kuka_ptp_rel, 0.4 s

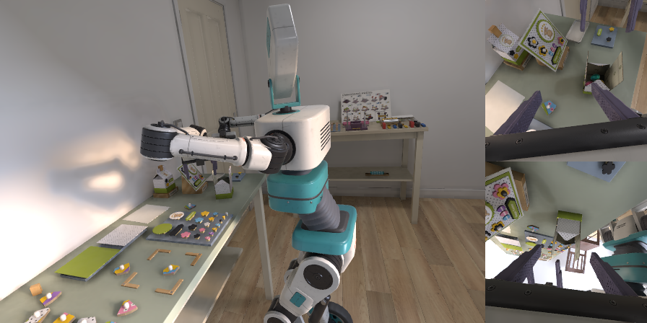R joints 86 48 -84 74 -38 89 -87, 468 -156 1003, -32 75 -57, -92 -39 0, 104. L joints 115 45 -108 124 -96 48 32, 463 45 1000, 40 -46 -79, -78 -62 -3, 106. Torso joints 331. Base. Camera -250 949 1377, 46 -84 -29, -89 -45 -12

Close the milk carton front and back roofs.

R: PTP_REL {A1 1.29, A2 0.22, A3 -2.33, A4 -0.04, A5 1.40, A6 -0.62, A7 -0.81}
L: PTP_REL {A1 -3.17, A2 -1.97, A3 -0.57, A4 3.84, A5 2.99, A6 -2.79, A7 -9.53}
